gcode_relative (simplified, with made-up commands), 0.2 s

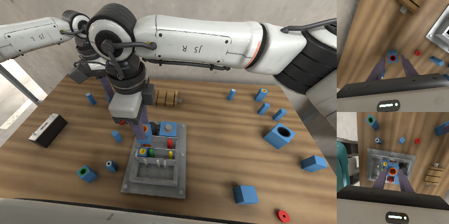R 348 102 145, 0 0 -100, 100 1 0, 39. L 551 300 81, 0 0 -100, -77 -63 0, 57. Base. Head 5 51. Camera 145 7 487, 62 6 -78, 10 -100 0

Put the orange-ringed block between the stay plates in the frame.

T1 G91 G1 X-0.2 Y-0.3 Z-14.0 A0.0 B0.0 C0.0 S29.1
T2 G91 G1 X-0.4 Y0.3 Z-12.3 A0.0 B0.0 C0.5 S56.6
